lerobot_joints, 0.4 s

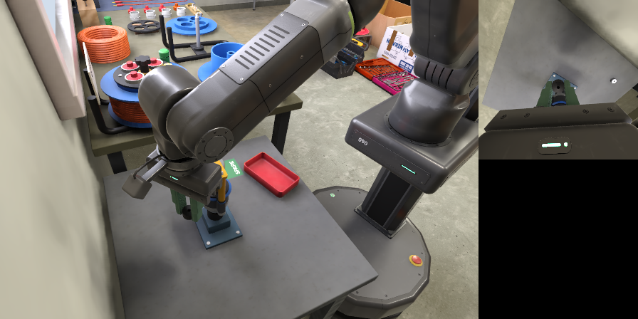R joints 4 57 62 0 60 -29, 678 -113 839, 0 0 -100, 41 -91 0, 23. Torso joints 429. Base. Camera 818 179 1265, -47 -55 -69, -78 62 4
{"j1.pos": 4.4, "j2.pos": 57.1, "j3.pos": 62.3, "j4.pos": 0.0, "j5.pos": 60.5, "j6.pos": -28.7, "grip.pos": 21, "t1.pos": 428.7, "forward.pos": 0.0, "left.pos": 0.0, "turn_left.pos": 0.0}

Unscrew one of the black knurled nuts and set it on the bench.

{"j1.pos": 4.4, "j2.pos": 65.4, "j3.pos": 57.4, "j4.pos": 0.1, "j5.pos": 56.8, "j6.pos": 18.2, "grip.pos": 0, "t1.pos": 428.6, "forward.pos": 0.1, "left.pos": 0.0, "turn_left.pos": 0.0}
